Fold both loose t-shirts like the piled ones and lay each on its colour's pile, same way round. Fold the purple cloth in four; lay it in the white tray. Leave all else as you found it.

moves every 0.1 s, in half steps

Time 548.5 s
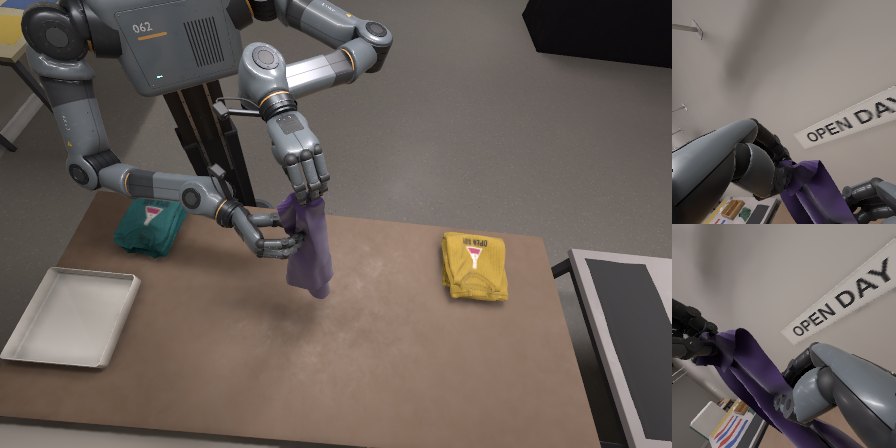C561 R490645325598513513513500401001t517540622i524557624m506558623r487555621e361664376 L495615327526585454458553574000t517455620i525441624m506442623r487446621e529612435

R472492497498500516500m500499501r500499500
R470492496498500516500t500499500
R472494497498500516500r500499500
R474500499498498516500
R474504499498496514500r500499500
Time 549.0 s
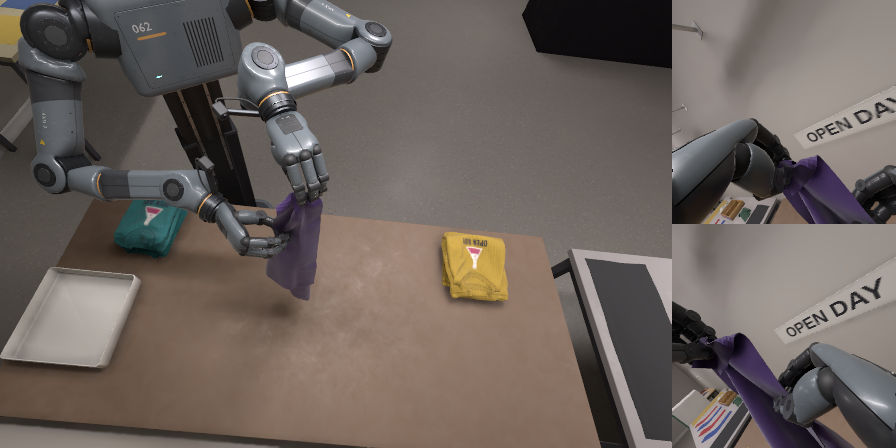C561 R483644324595527513513500401002t517538622i524557624m506557624r487554621e351656367 L495615327526585454459553574000t517455620i525442624m506442623r487446621e529612435

R474506497497496512500
R474510497497496512500
R476516497499496512500
R476520497498496514500
R478522497496496514500
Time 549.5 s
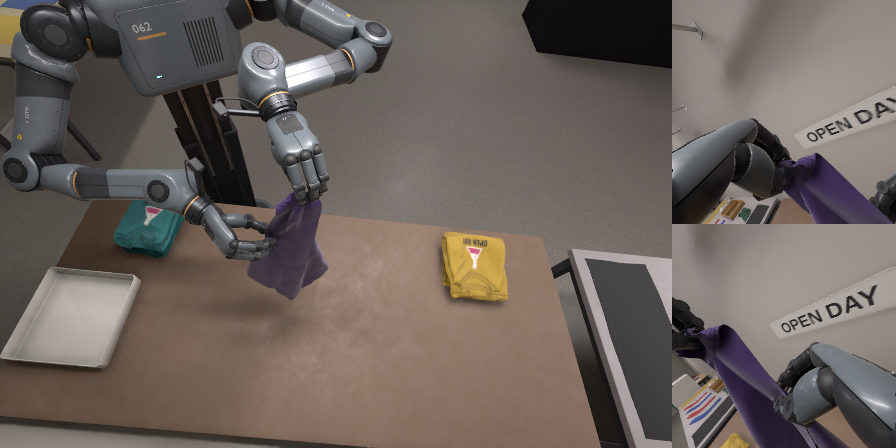C561 R476648324591538516517500401002t517538622i524557624m506557624r487553621e343649362 L495615327526585454459553574000t517455620i525442624m506442623r487446621e529612435

R480524496499496512500e475472487
R482524498499496510500e479476489
R486518498499498508500
R492512499499498506500
hold
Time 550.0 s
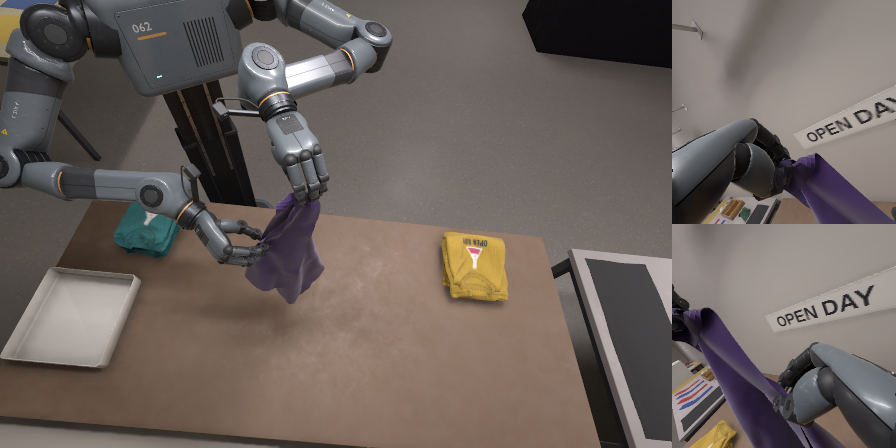C561 R472654323587546518520500402003t517538622i524557624m506557624r487553621e339644360 L495615327526585454459553574000t517455620i525442624m506442623r487446621e529612435

hold
hold
hold
hold
hold
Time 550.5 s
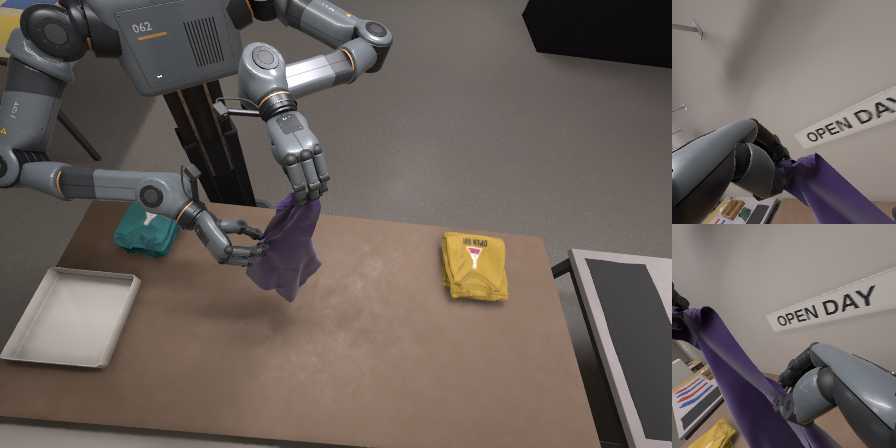C561 R472654323587546518520500402003t517538622i524557624m506557624r487553621e339644360 L495615327526585454458553574000t517455620i525442624m506442623r487446621e529612435

hold
hold
hold
hold
hold
